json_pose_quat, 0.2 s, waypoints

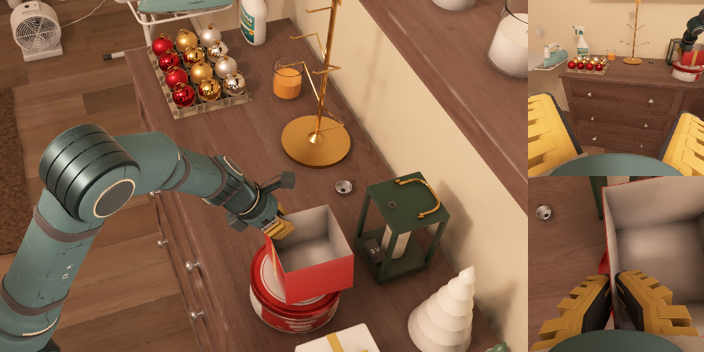R 197 -678 1025, -10 -60 -79, -99 5 9, 0. L 510 52 1148, 15 -98 -12, -98 -13 -14, 87. Camera -456 -356 2030, 59 -25 -77, -36 -93 3
{"right": {"position": [0.197, -0.678, 1.025], "rotation": [0.262, 0.662, -0.676, 0.191], "gripper": 0.000}, "left": {"position": [0.510, 0.052, 1.148], "rotation": [0.397, 0.531, -0.525, 0.534], "gripper": 0.087}}

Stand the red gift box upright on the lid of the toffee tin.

{"right": {"position": [0.198, -0.677, 1.025], "rotation": [0.263, 0.662, -0.676, 0.190]}}
